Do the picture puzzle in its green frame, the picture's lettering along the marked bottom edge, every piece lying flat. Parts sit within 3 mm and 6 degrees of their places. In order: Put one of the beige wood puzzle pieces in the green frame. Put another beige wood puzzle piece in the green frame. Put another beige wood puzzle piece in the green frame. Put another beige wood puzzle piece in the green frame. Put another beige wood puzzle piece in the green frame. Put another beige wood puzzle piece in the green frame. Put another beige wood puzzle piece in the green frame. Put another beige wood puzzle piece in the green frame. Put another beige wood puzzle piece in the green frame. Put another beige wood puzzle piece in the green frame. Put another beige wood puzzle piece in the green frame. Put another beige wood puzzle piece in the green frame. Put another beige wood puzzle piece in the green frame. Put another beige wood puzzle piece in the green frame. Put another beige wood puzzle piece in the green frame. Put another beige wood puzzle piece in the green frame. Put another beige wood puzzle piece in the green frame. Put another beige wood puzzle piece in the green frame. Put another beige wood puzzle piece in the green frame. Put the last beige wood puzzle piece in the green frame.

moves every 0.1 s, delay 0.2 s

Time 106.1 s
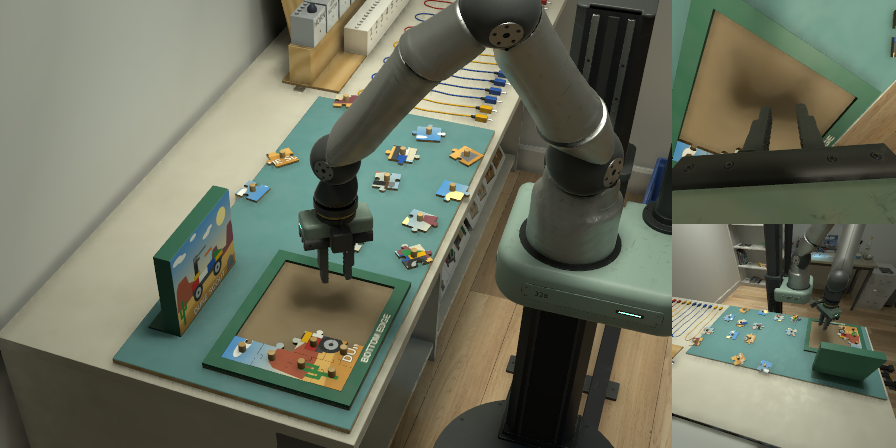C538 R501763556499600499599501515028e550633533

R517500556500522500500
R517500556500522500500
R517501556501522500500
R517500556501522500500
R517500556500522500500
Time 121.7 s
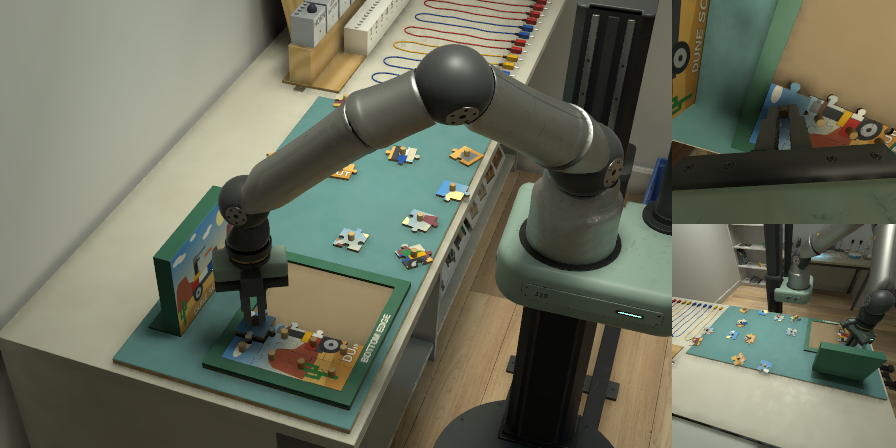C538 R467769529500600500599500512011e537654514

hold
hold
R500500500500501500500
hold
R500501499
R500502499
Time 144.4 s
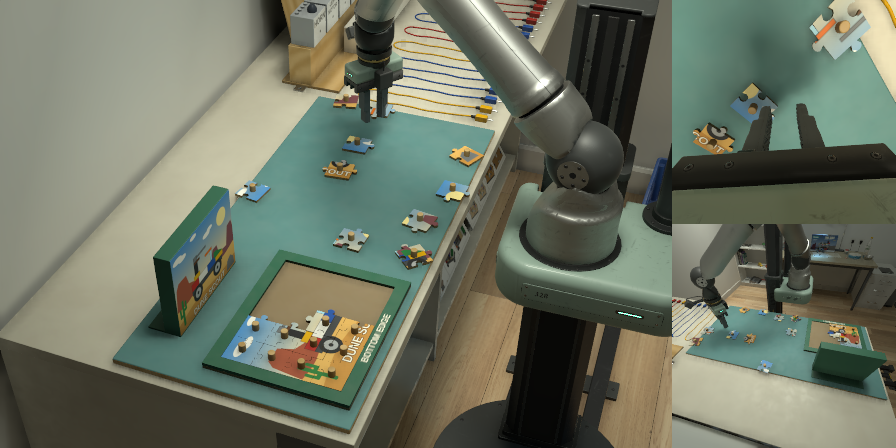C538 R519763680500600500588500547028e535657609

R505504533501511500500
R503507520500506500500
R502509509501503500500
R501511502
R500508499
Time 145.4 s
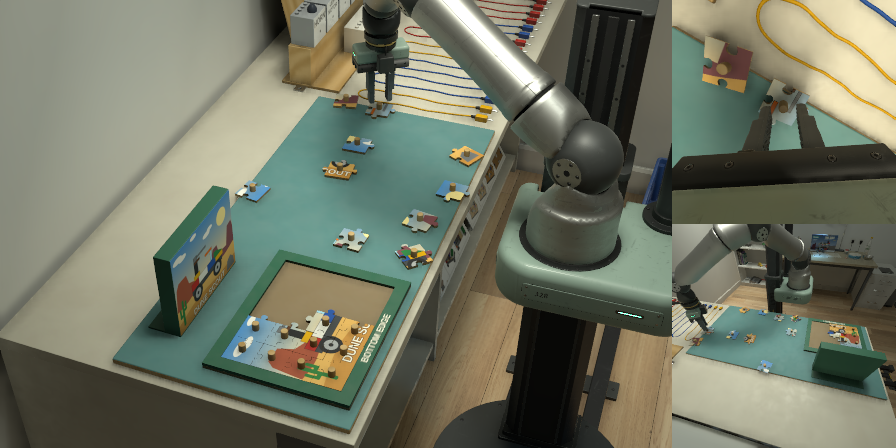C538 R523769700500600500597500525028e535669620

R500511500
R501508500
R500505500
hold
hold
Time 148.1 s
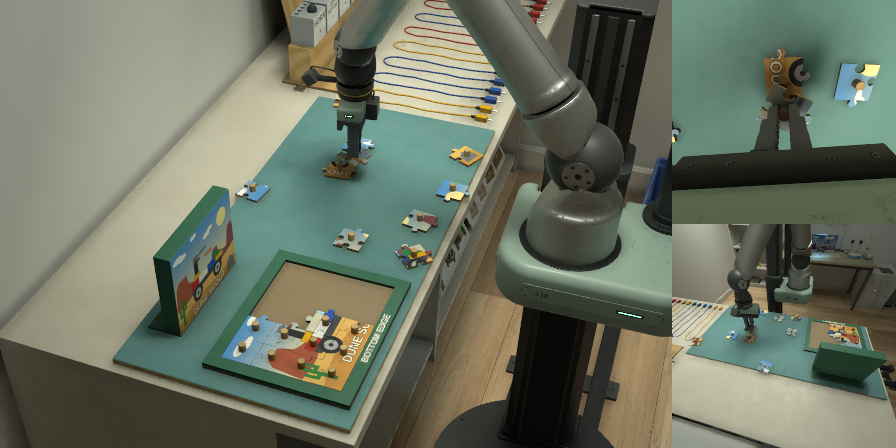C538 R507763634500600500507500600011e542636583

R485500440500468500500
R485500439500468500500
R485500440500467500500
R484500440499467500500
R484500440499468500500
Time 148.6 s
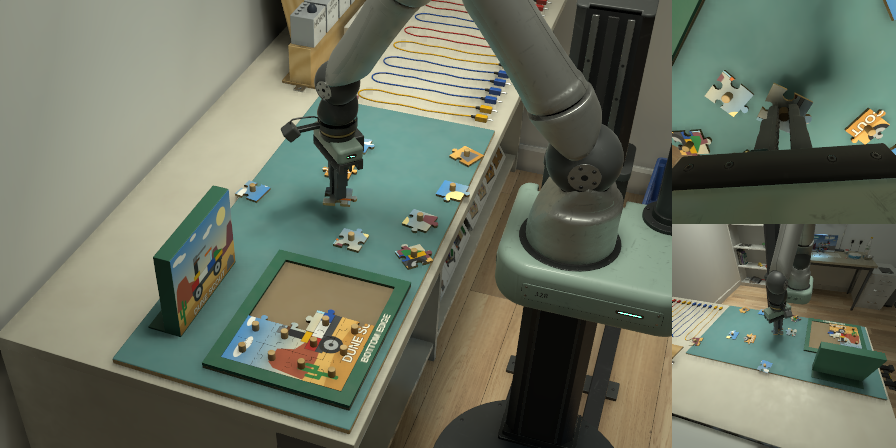C538 R499763600500600501446500584011e545632570

R485500440500468500500
R485500440500468500500
R485500440500468500500
R485500440499467500500
R486500443499469500500
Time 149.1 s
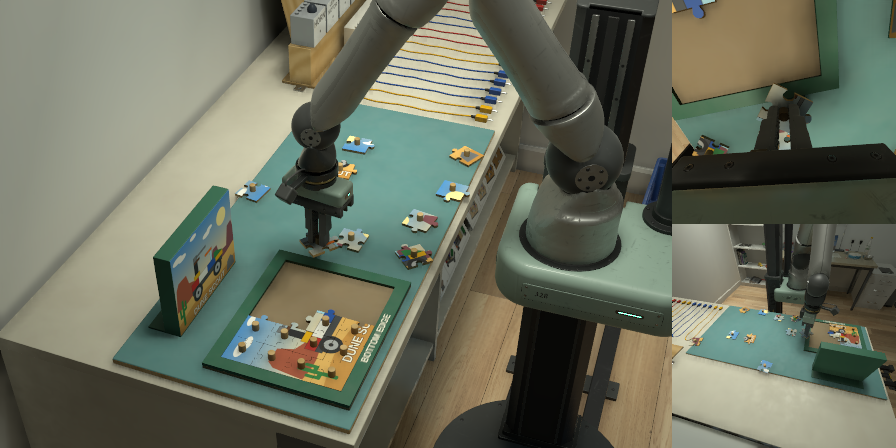C538 R490763566500600500407500536011e544632558

R488502450500473500500
R490506461500479500500
R493509474499487501500
R496512486499493501500
R499513495500497500500
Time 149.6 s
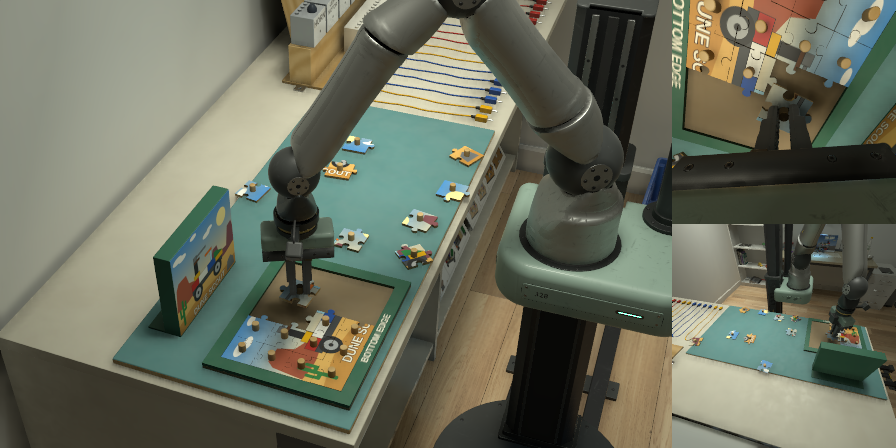C538 R484765539500600500401500486011e539636551

R500510500
R500504501
hold
hold
R500501500
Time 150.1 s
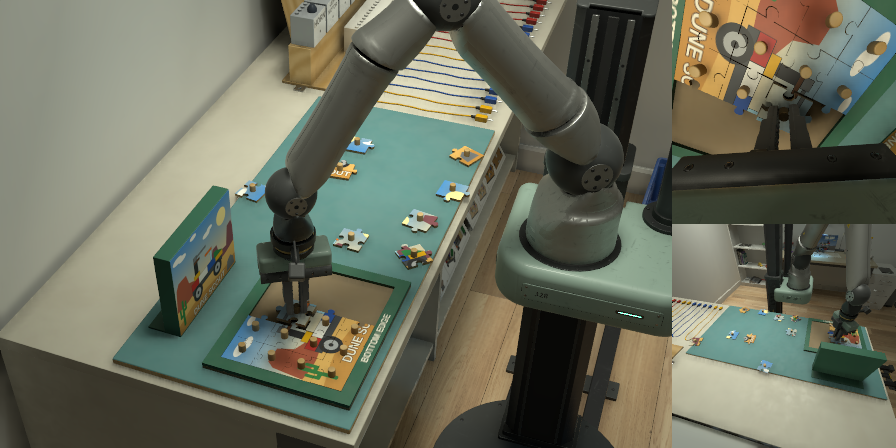C538 R483769536500600500402500482011e536638550

R500502500
R500503500
R500504500
R500504500
R500504500
R500503500
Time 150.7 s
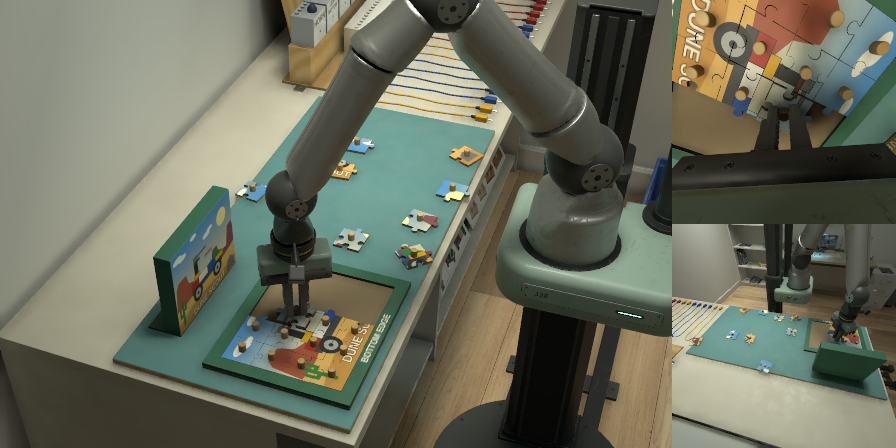C538 R483771536500600500402500482011e535639550

R500502500
hold
hold
R500500500500500500517
hold
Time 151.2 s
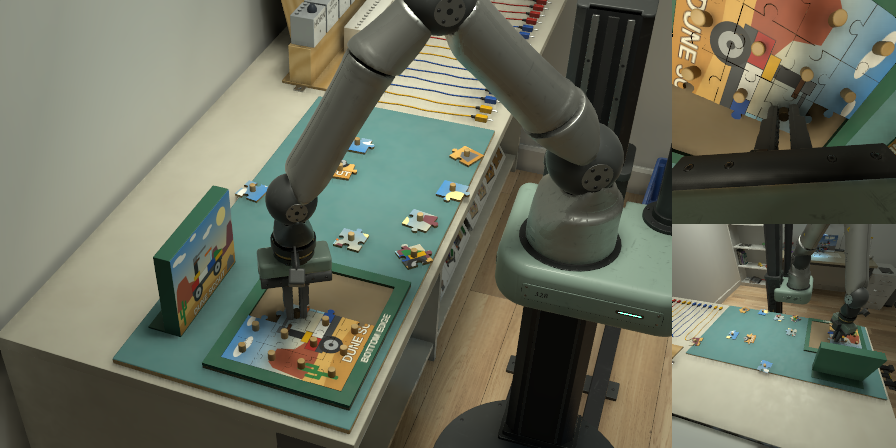C538 R483772536500600500402500482011e535640549

hold
hold
R500499500
R500493500
R500486501
R501484507
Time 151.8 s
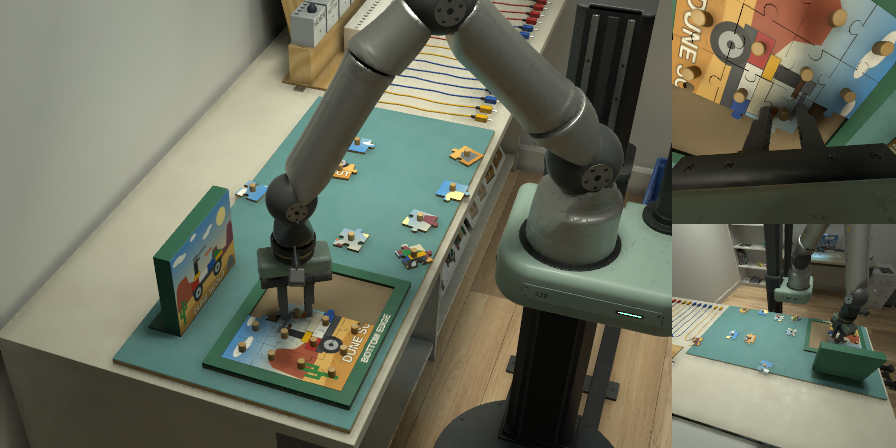C538 R483771536500600500402500482028e536639550

R501485515500502500500
R500489528500504500500
R500493540500506500500
R498497551500507500500
R496499557500508500500
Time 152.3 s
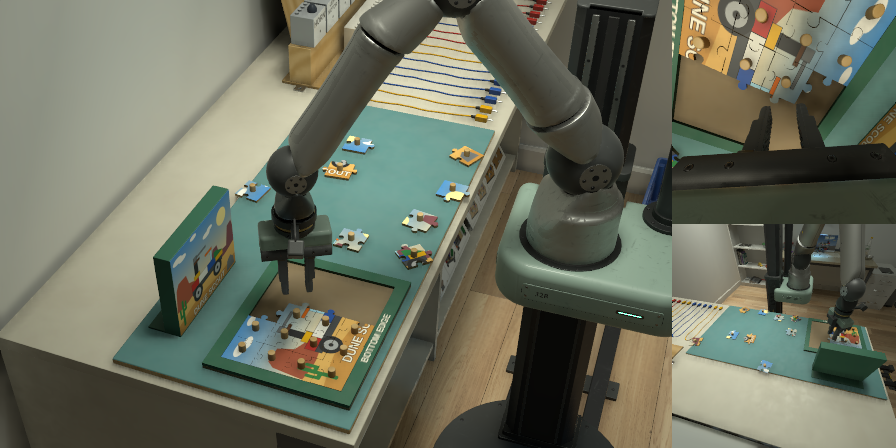C538 R483764549500600500401500487028e540635556

R494500559500508500500
R491500559500508500500
R488500558500508500500
R486500557500509500500
R483500557500509500500
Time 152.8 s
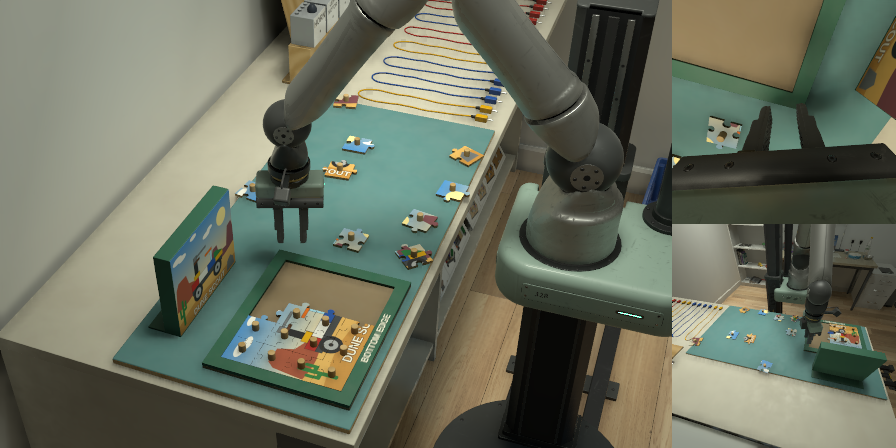C538 R479763581500600500400500503028e538637571

R480500557501508500500
R477500555501508500500
R476500552500508500500
R476501548500508500500
R478502540500506501500
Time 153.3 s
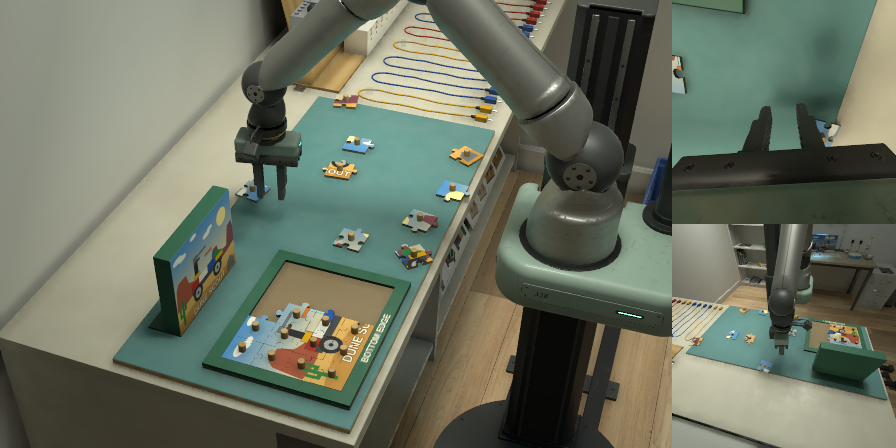C538 R467763612500600500402500519028e531647585

R484505527501504501500
R491507516501503500500
R496510507
R498511502
R500507499
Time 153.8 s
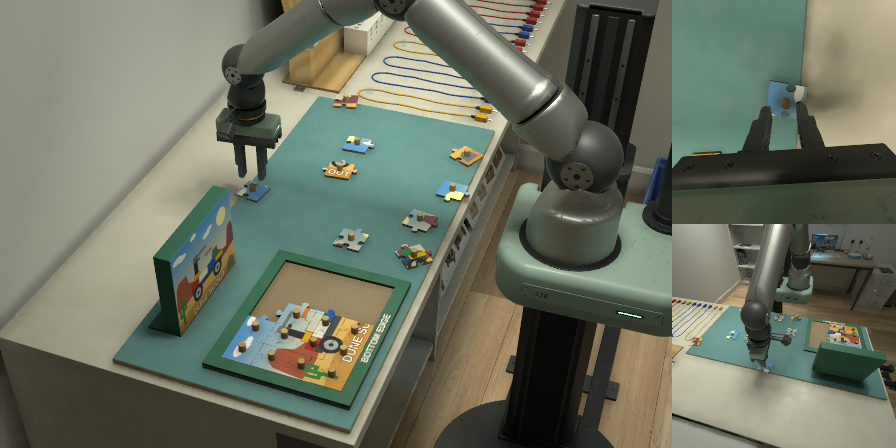C538 R460767626500600500404500527028e525656592

R500502499
hold
hold
R500506500
R499511500
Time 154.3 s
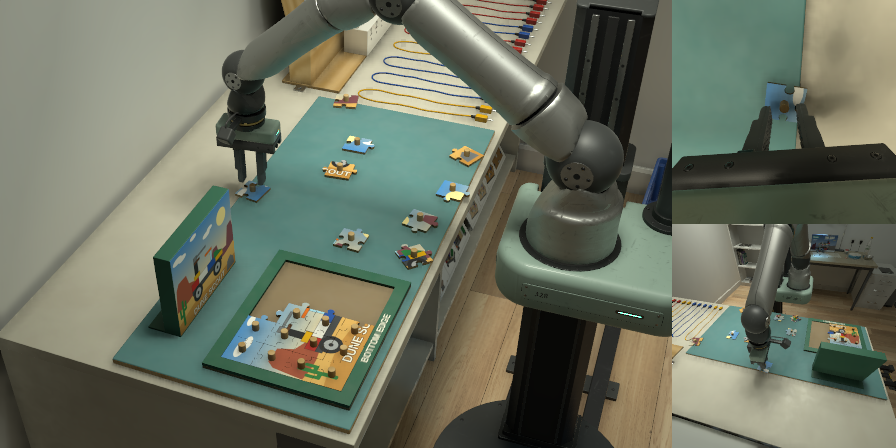C538 R459768626500600500404500527028e525657592

R499511500
R500508500
R500505500
hold
hold
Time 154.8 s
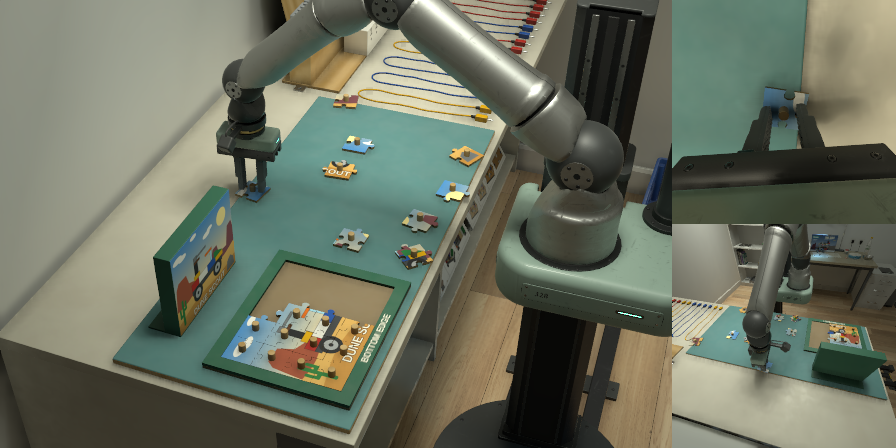C538 R459773626500600500404500527028e523660593

hold
R500500500500500500472
hold
hold
hold
R500496500
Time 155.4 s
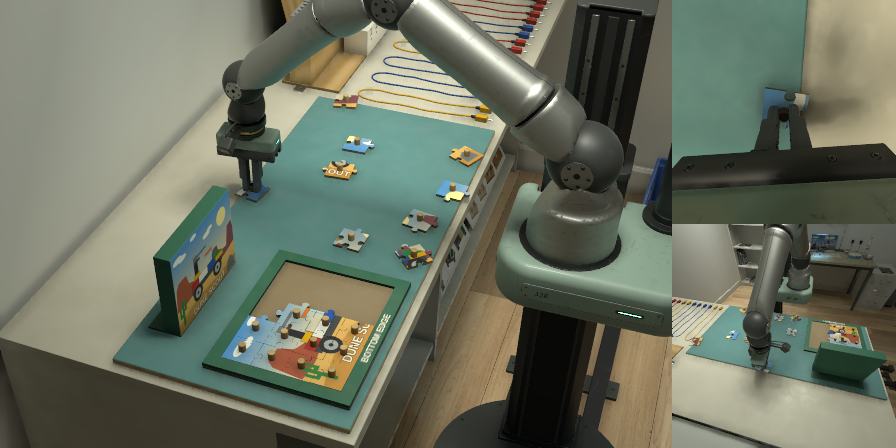C538 R459773626500600500404500527011e523660593

R500489500
R502482498500503500500
R505479494500507500500
R509482487500515500500
R514487479500524500500
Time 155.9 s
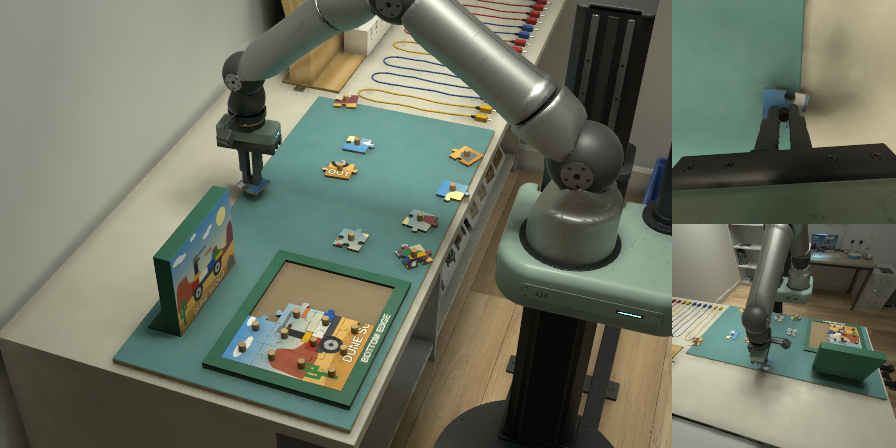C538 R460766624500600500405500531011e526655590

R519493471500532500500
R521497466500539500500
R520500462499542500500
R519500459499543499500e505487463
R517500459500543499500
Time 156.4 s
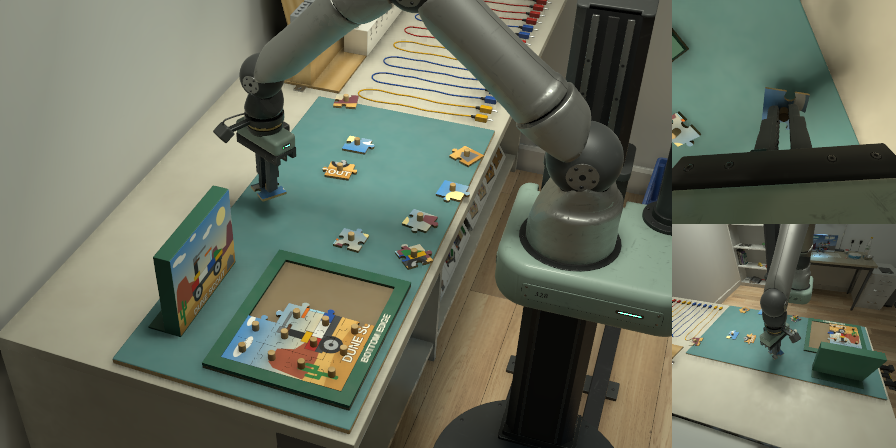C538 R470763608499600500443500582011e531644576

R514500458500542500500
R511500457500542500500
R508500456500543499500
R505500455500543499500
R502500456500543500500
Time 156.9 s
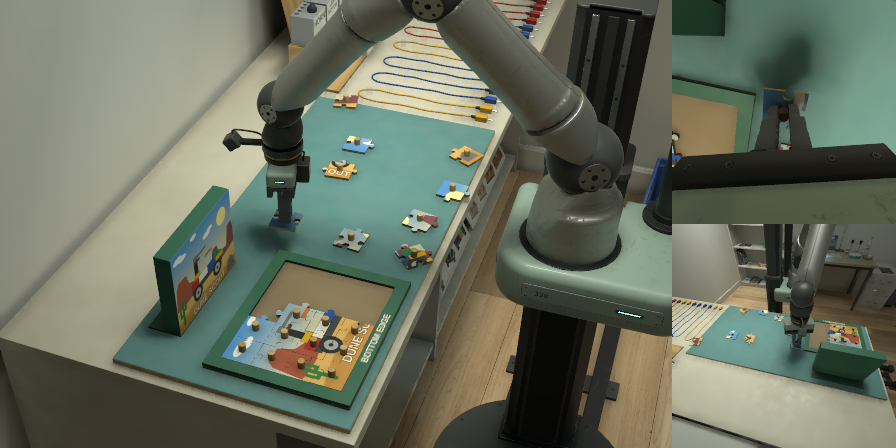C538 R478763584500600500523500597011e534640554

R499500456500543500500
R496500456499543500500
R493500456499542500500
R491500456500542500500
R490501459500541500500
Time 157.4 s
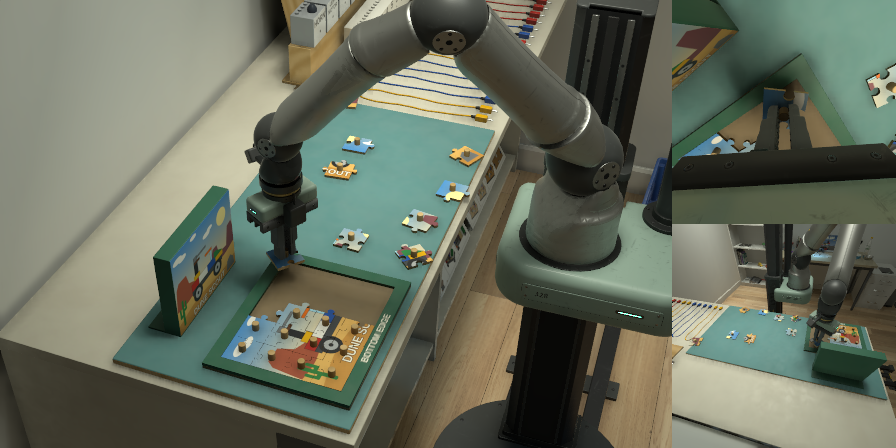C538 R477763559500600500587500549011e537642534

R489503465500536500500
R490506473500528500500
R493509482500518501500
R497512491500510501500
R499513497
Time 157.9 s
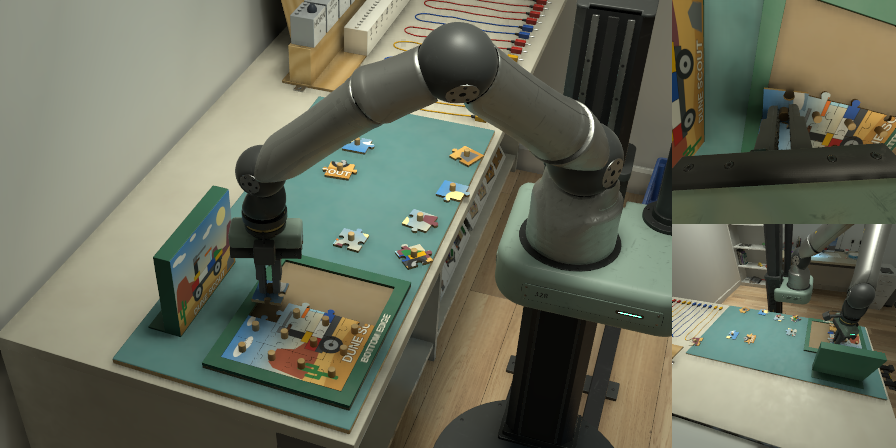C538 R472765542500600500600500491011e538649518

R499510500
hold
hold
hold
R500501500500502500500
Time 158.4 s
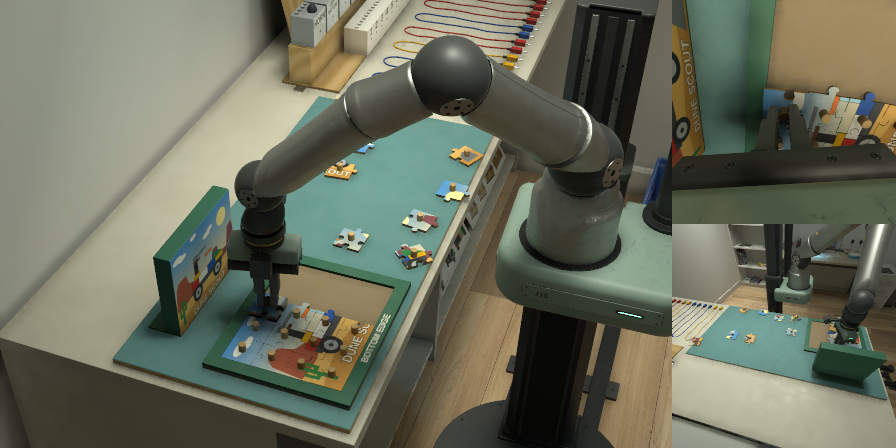C538 R472769541500600500599500488011e536651518

R500501499500504500500
R500501499500504500500
R500502500
R500503500
R500503500
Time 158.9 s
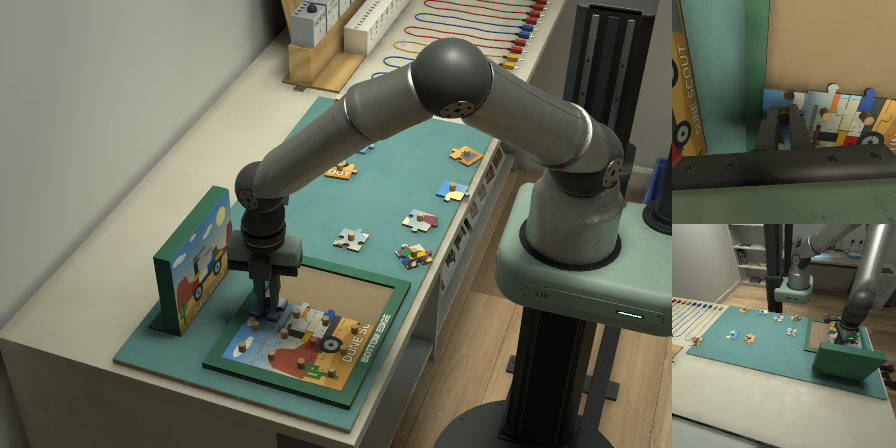C538 R472770541500600500599500483011e536652517

R500504500
R500504500
R500503500
hold
hold
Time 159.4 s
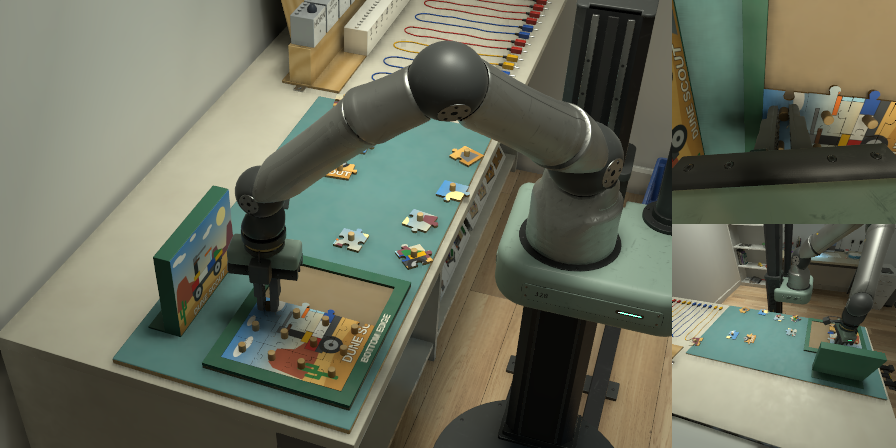C538 R472772541500600500599500483011e535653517

R500500500500500500517
hold
hold
hold
R500496500
R500490500
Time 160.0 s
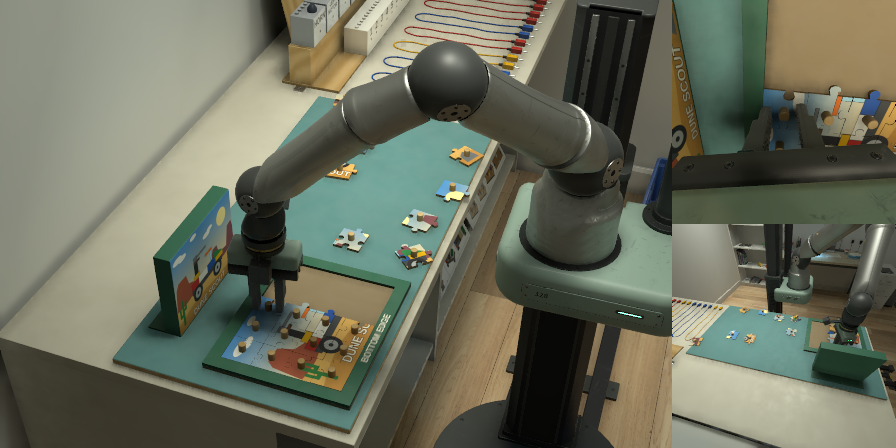C538 R472772541500600500599500483028e535653517

R501485503
R503484509
R506487520
R509491533
R513496544
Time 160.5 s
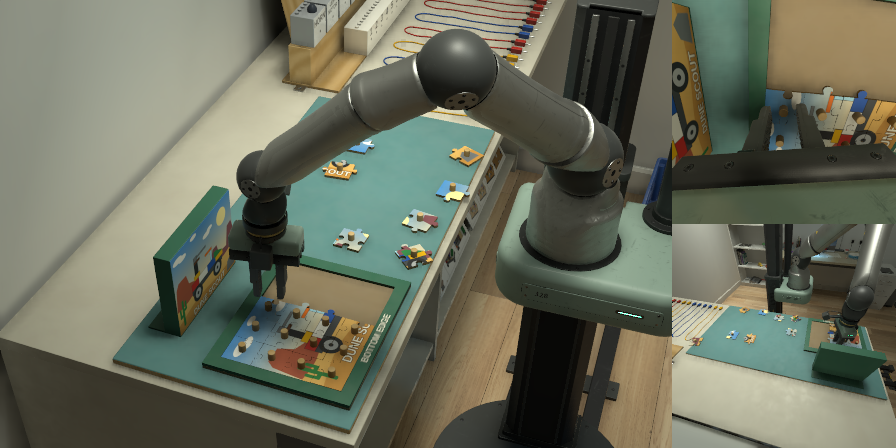C538 R473765545499600500599501483028e538648520

R515498552
R517500555
R517500556
R517500556
R517500557e491499528
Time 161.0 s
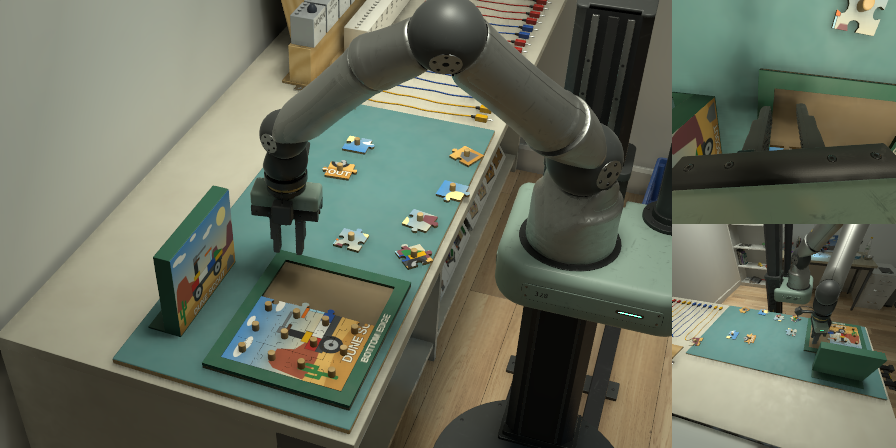C538 R481764574499600500599501483028e535643535

R517500557
R517500556
R517500556
R517500556
R517500556
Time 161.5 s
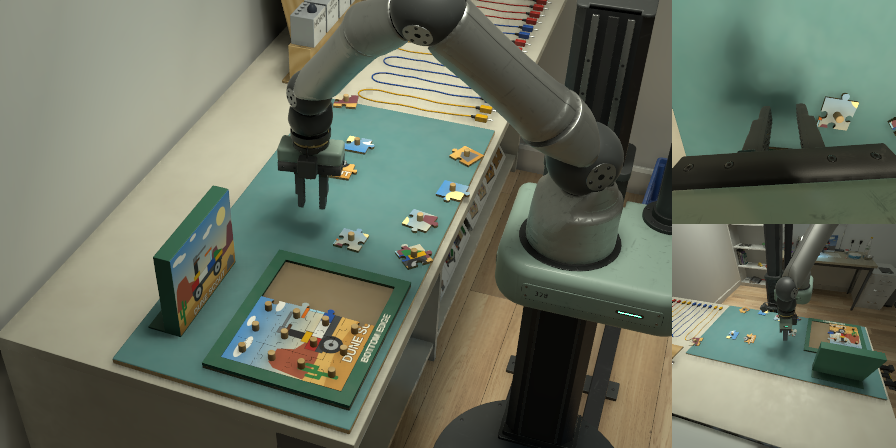C538 R490764606499600500599500483028e530643552

R517500556
R516500553
R514501547
R511503536
R507506524
